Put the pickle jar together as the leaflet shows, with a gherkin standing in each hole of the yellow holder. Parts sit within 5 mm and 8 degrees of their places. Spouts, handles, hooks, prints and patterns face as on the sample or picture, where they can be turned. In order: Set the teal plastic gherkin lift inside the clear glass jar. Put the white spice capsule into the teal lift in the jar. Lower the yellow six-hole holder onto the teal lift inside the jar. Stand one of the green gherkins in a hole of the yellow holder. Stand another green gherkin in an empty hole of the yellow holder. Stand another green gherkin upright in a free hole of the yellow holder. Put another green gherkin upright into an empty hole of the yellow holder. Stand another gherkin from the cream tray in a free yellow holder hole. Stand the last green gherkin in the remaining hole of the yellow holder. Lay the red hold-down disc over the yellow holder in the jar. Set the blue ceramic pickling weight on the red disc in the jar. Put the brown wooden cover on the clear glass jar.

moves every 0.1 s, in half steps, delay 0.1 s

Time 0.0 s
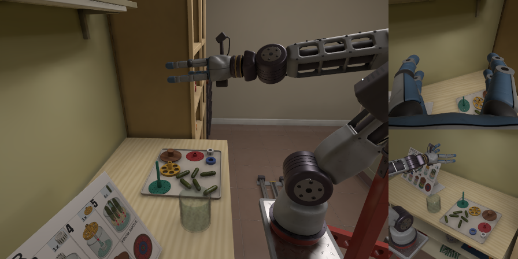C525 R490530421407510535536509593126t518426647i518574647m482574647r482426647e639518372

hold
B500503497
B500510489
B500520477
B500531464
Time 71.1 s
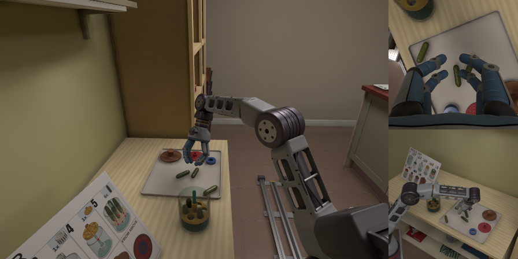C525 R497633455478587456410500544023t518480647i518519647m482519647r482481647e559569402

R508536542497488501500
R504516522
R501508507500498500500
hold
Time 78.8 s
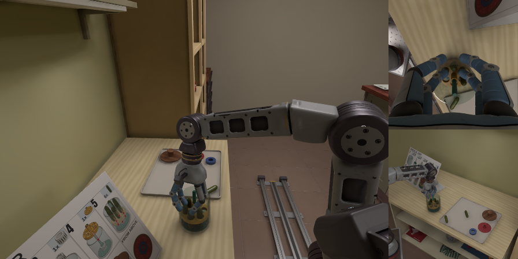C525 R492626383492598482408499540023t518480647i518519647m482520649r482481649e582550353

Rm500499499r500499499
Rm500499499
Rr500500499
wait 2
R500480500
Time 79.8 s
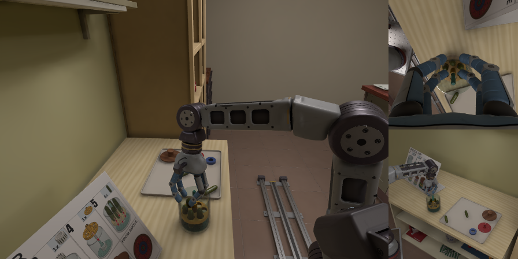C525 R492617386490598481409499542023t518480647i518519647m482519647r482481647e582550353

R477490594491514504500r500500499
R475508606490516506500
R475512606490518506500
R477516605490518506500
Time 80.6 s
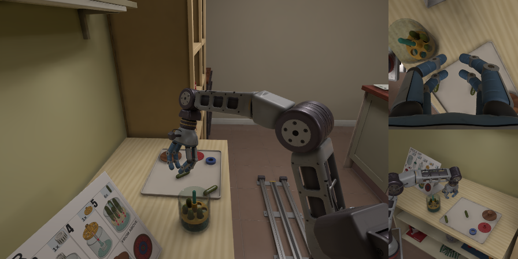C525 R483619425477593471421500562023t518480647i518519647m482519647r482481646e565556374

R502548598491520509500
R506554593491520509500
R511560589493520510500
R513560583493518510500
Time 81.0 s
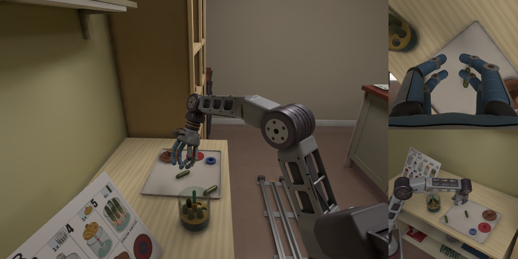C525 R484629445468589469431500572023t518480647i518519647m482519647r482481646e561562388

R514556577493518510500
R509546561495514506500
R508532542497510505500
R503516520
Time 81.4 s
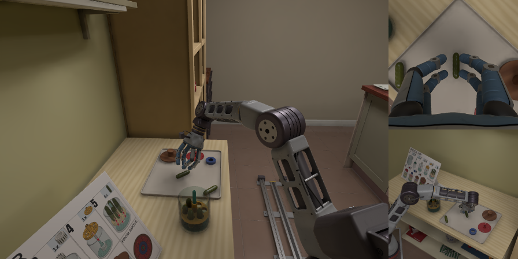C525 R486640460459585469440500580023t518480647i518519647m482519647r482481646e560568400

R503504508
hold
R500500500
R501502498
R501514498
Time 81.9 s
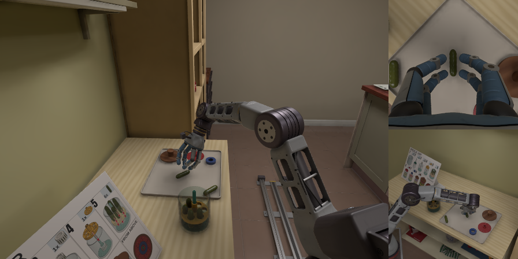C525 R486641461458585469440500580023t518480647i518519647m482519647r482481646e560568401

R501528498
R500536500
R500532500
R500520500
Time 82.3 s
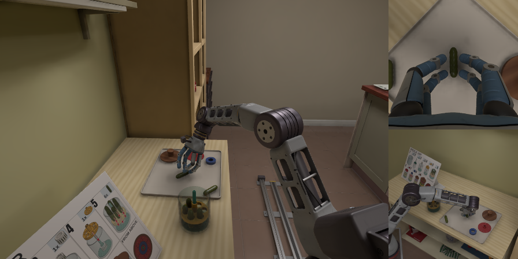C525 R486646461458585469440500580023t518480647i518519647m482519647r482481646e560569401

R500508500
hold
hold
Rm500496501r500504501
hold
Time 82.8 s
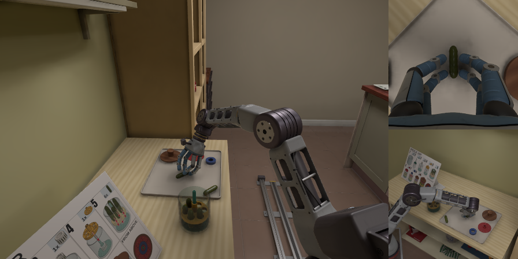C525 R486648461458585469440500580023t518480647i518519647m482519647r482481646e559569402

hold
Rm500495500r500504500
Rm500496500r500504501
hold
Rm500495500r500504500
Rr500506499
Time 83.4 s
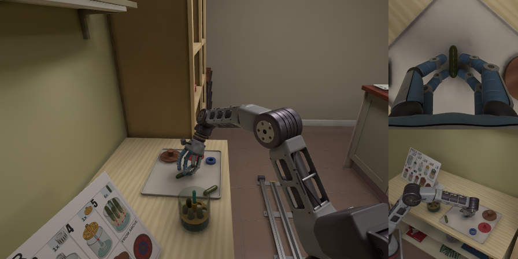C525 R486648461458585469440500580023t518480647i518519647m482516648r482484649e559569402

hold
hold
R505484491502498496500
R511468479505494494500
R521464455511486488500
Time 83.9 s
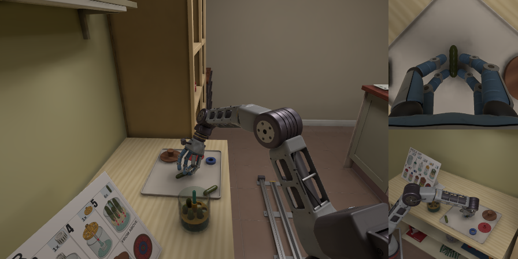C525 R487646460460586469439500580023t518480647i518519647m482516649r482485649e560568399

R529474434515478483500
R537478420519474481500
R538478416520472479500
R538478416522474480500
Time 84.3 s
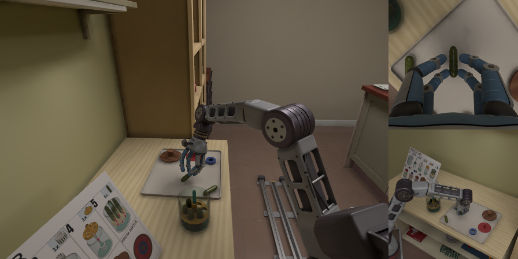C525 R493641449472592474430499571023t518480647i518519647m482516650r482485649e563562389

R540480417522474480500
R541480415523474482500
R540478417523474482500
R536470417523476485500
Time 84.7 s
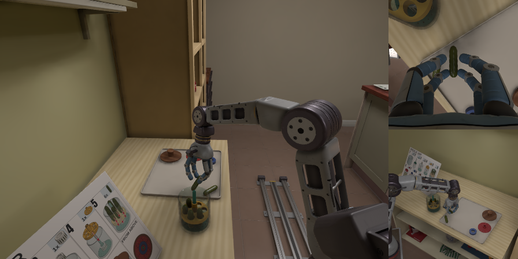C525 R501637432489598485417499556023t518480647i518519647m482516650r482485649e570554372

R527464422520478488500
R508450432506486496500
R491438448492494503500
R483434460480500508500
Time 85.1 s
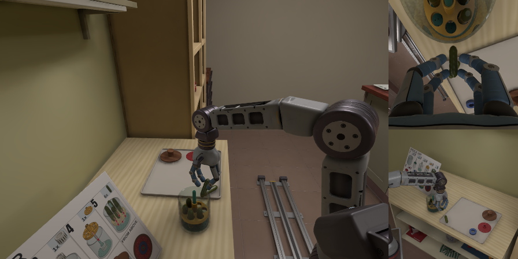C525 R507630416497600497410499543023t518480647i518519647m482516650r482485649e580550358

R482438466474500511500
R481436463474500511500
R480434460482500509500
R478440455495498502500
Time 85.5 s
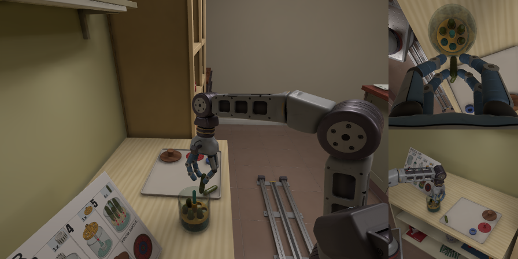C525 R503616408491598482410499543023t518480647i518519647m482516650r482485649e581550358

R480452456506496496500
R483474462515496492500
R487494473522496491500
R489506481522496491500
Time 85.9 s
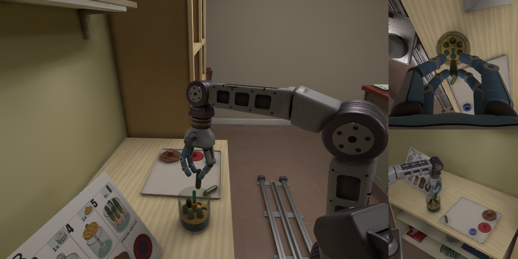C525 R499606399493599485409500541023t518480647i518519647m482516649r482485649e582550355

R494504486517498493500
R497502492509500496500
hold
hold
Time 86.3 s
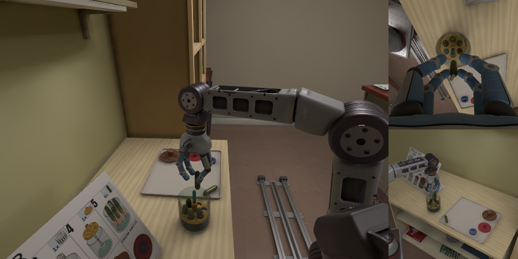C525 R498607397498600497408499540023t518480647i518519647m482516649r482485649e582550354

R502518501497500501500
R502536501495500502500
R502554501
R502562501
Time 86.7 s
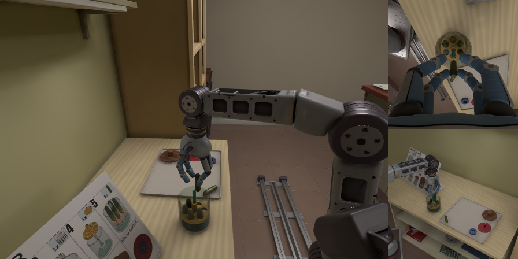C525 R498611397497600495408500540023t518480647i518519647m482516649r482485649e582550354

R500562500
R500552500
R500540500
R500530500
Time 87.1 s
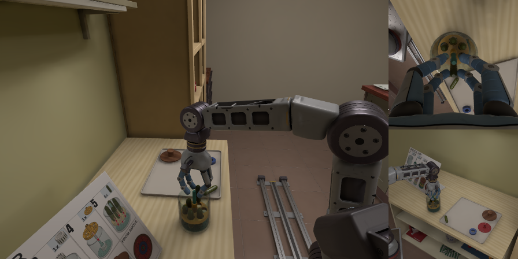C525 R498624397497600494408500540023t518480647i518519647m482516649r482485649e582550354

R500516500
R500506500
hold
hold
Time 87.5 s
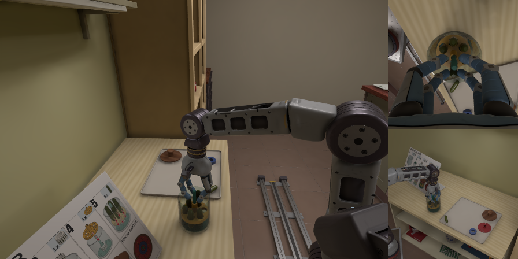C525 R498627397497600495408500540023t518480647i518519647m482516649r482485649e582550354

Rm500503500r500497500
Rm500505500r500495500
Rm500505500r500495500
Rm500502499r500497499
Rr500499499
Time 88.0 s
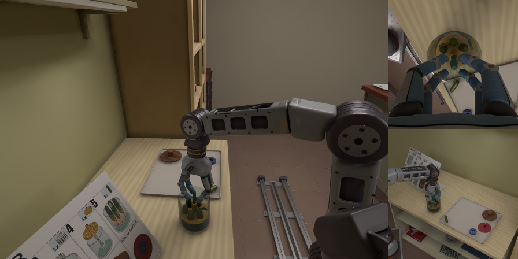C525 R498627397497600495408500540023t518480647i518519647m482520649r482481649e582550354

Rm500499499r500498499
Rm500499499r500500499
Rr500501499
Rr500502500
Rr500501500
Rm500501499r500499500
Rr500499499
R500496500
R500480500
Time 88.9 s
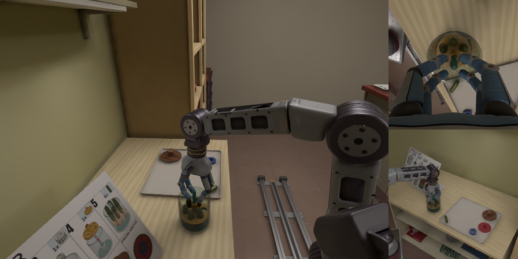C525 R498627397497600495408500540023t518480647i518519647m482519647r482481647e582550354

R501462503r500499500
R509460522494508504500
R519470546486516506500
R528492564482522509500
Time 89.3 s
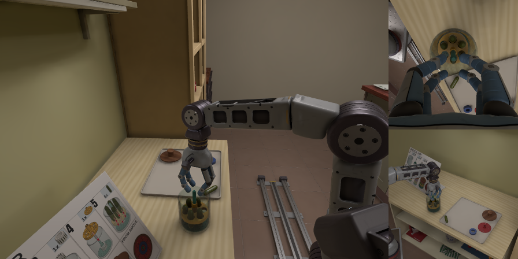C525 R499620400495600492410499543023t518480647i518519647m482519647r482481647e582550354

R531512570480526512500
R534526574479528514500
R536530575479528514500
R536536575481528515500
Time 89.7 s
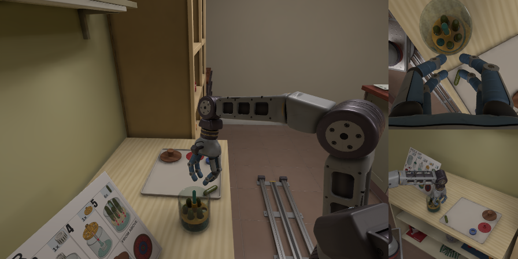C525 R506622413484596479419499559023t518480647i518519647m482519647r482481647e581550358

R536544575483528516500
R535556572484526514500
R532562564486522513500
R523554548490516511500
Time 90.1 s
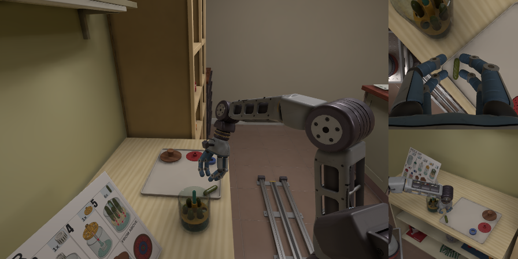C525 R512632428469591471432500573023t518480647i518519647m482519647r482481647e580552366

R514540530495512509500
R506522514498506504500
hold
R500500500
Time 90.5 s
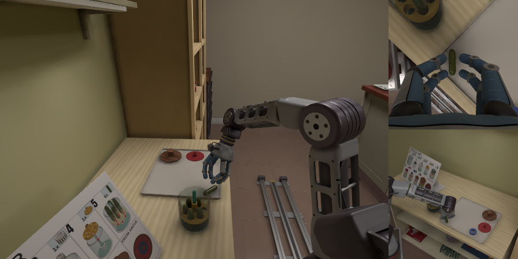C525 R515639434463588470437500578023t518480647i518519647m482519647r482481647e579553372

hold
R501502498
R502514496
R503526495
R502534496
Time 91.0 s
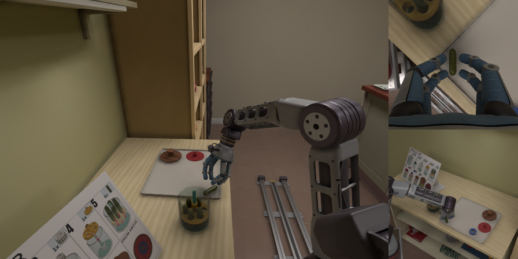C525 R515641433463588471437500578023t518480647i518519647m482519647r482481647e579553372

R503532499
R502520501
hold
hold
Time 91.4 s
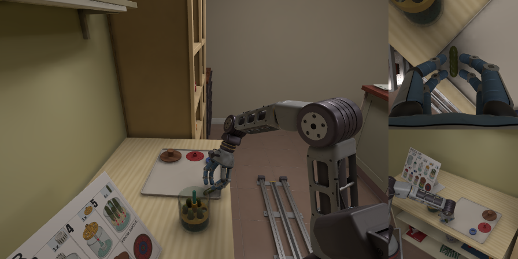C525 R515646433463588471437500578023t518480647i518519647m482519647r482481647e578553374

Rm500496500r500504501
Rm500496501
hold
Rm500496500r500505500
Rm500495500r500505500
Rm500494499r500506499
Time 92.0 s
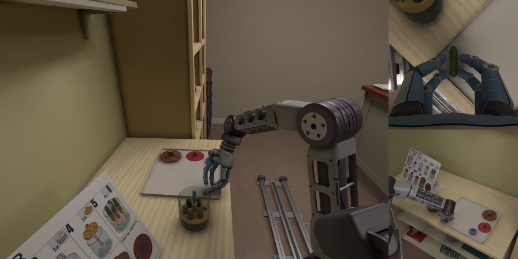C525 R515646433463588471437500578023t518480647i518519647m482515648r482485648e578553374

Rm500494499r500505499
Rm500493498r500507498
Rr500507498
Rm500493498r500508497
Rm500492498r500509497
Rm500492497
R497502501m500491497
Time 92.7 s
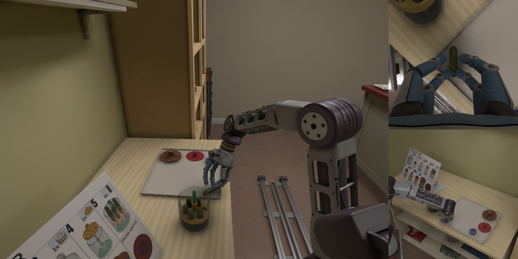C525 R515646433463588471437500578023t518480647i518519647m482511648r482489648e578553374

R495502506
R490500511
R489500512
R490502511
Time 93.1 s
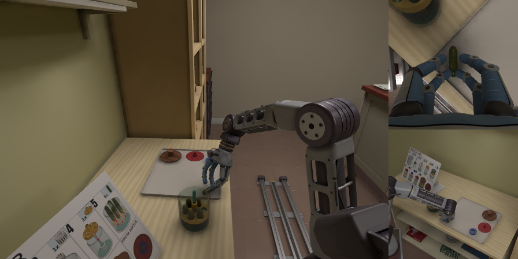C525 R514646434463588471437500578023t518480647i518519647m482511648r482489648e578554375

R494502508
hold
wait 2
Rm500504499r500496499
hold
